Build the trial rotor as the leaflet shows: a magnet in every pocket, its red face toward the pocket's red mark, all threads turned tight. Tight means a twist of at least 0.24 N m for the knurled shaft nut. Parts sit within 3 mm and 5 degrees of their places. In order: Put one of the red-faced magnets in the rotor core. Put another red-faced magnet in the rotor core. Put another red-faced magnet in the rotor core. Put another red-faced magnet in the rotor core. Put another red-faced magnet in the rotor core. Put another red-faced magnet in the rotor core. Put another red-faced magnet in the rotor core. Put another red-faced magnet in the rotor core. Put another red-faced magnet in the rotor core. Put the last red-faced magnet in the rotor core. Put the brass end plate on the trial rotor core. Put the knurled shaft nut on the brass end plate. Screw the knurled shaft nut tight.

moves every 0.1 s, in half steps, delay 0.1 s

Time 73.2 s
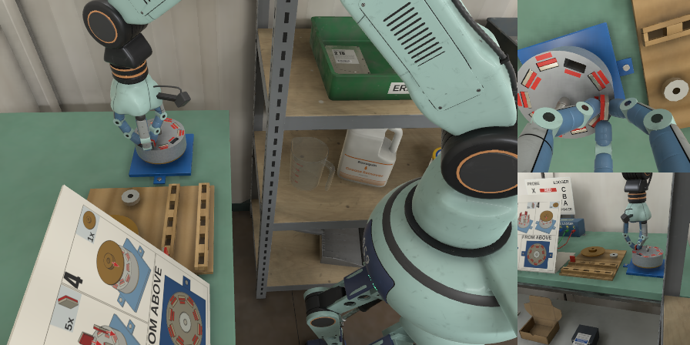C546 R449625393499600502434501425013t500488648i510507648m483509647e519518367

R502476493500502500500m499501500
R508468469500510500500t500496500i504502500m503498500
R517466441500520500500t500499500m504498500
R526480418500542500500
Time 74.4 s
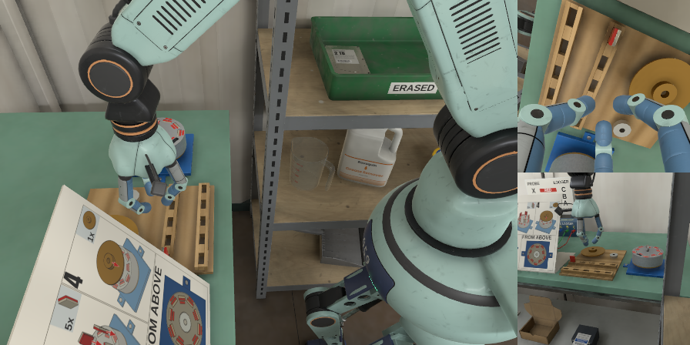C546 R463620348500600501401499512022t500481647i516510647m483510647e532505348

R517564447498542501500
R509566471498524501500
R504550492
R500526500
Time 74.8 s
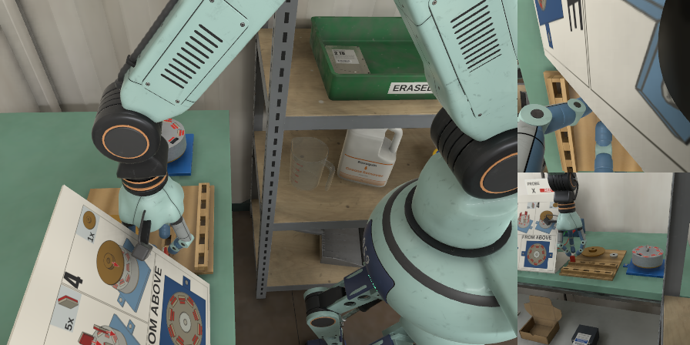C546 R467631336500600500410500544022t500481647i517510647m483510647e528508343

R501508502
hold
R500500500
Rt500509500i492495500
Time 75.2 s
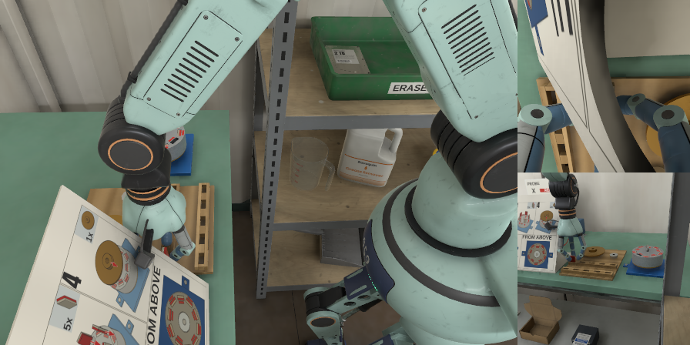C546 R467635336500600500410500544022t500481647i517510647m483510647e526510343

hold
hold
Ri496497499
Rt500504499i495496498
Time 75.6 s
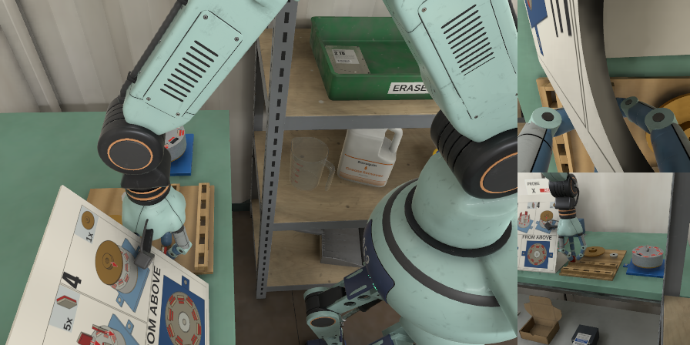C546 R467635336500600500410500544013t500489647i511507648m483510647e527510343

Rt500505498i493494496
Rt500506498i492493495
Rt500506497i491491494
Rt500507497i490490493
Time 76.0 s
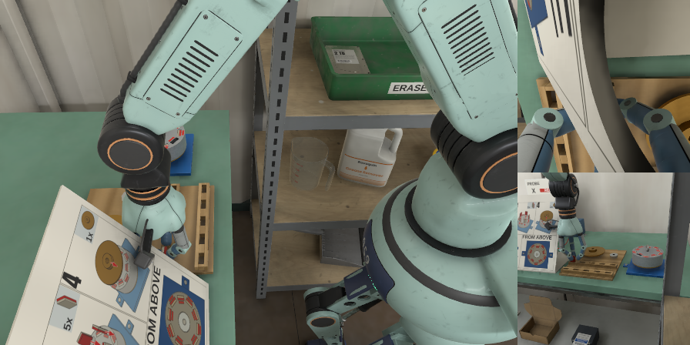C546 R467635336500600500410500544012t500489647i510507647m483510647e527510343

Rt500507496i489489492
hold
hold
R500474500
